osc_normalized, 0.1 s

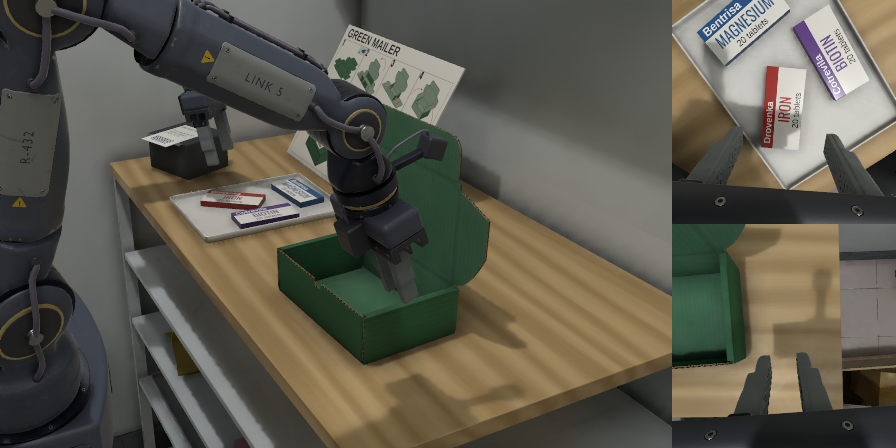R 473 -293 951, 34 2 -94, 7 -100 0, 22. L 493 353 906, 16 -13 -98, -62 -78 0, 74. Base. Camera 17 -1002 1411, 42 80 -42, 89 -46 0

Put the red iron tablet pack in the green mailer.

[0.000, 0.000, 0.000, 0.000, 0.000, 0.000, 0.60, 0.008, -0.007, -0.023, 0.000, 0.000, 0.000, -0.23, 0.000, 0.000, 0.000]
